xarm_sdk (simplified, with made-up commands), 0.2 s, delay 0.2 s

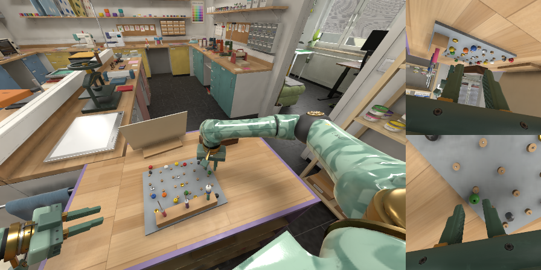R 449 -220 55, 0 0 -100, 50 86 0, 28. L 403 185 111, 21 -79 -57, 97 26 -1, 30. Base. Head -25 41. Camera 136 -36 553, 69 -32 -65, -43 -90 0
right.set_servo_cartesian([448.6, -219.7, 54.8, -180.0, 0.0, 149.7])
right.set_gripper_position(219)
left.set_servo_cartesian([402.7, 185.0, 111.5, -179.3, 55.2, 105.5])
left.set_gripper_position(232)
base.move(0.0, 0.0, 0.0)
head.move(-25.2, 40.6)

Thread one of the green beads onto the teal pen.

right.set_servo_cartesian([448.5, -218.8, 49.6, -180.1, 0.1, 149.7])
left.set_servo_cartesian([402.6, 185.0, 111.5, -179.3, 55.2, 105.5])
base.move(0.0, -0.1, 0.0)
